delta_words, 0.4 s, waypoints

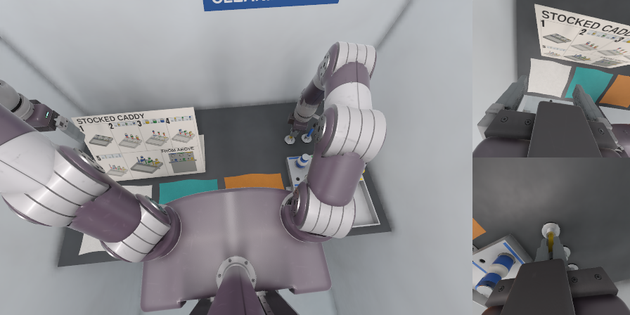R 255 782 469, -1 100 -1, 17 1 99, 11. L -499 513 287, 0 100 0, 100 0 10, 94. Base. Head -6 66. Camera 855, 0 91 41, 100 0 0

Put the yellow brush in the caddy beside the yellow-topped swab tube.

R up 3 away 1 close 11 L right 0 tipaway 0
